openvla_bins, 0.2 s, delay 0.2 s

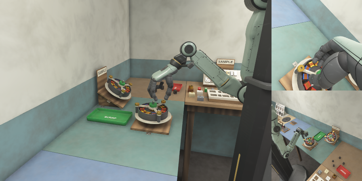R 125 32 941, 1 95 32, -100 2 -4, 33, tips 19 30 148, 30 82 150, 8 82 150, -14 48 80. Base. Camera 512, 0 -95 -32

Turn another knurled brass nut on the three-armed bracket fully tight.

126 144 124 126 107 121 73 128 128 128 128 128 128 128 128 128 128 128 128 128 128 128
